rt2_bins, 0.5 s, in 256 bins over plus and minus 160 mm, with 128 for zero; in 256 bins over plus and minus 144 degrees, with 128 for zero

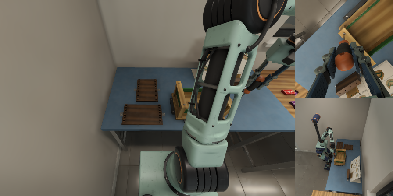R 360 -361 323, 0 -1 -100, 45 90 -1, 31. Base. Head 0 53. Camera -5 135 689, 61 0 -79, 0 -100 0

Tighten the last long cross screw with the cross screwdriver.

0 129 130 161 128 128 157 215 128 128 128 128 128
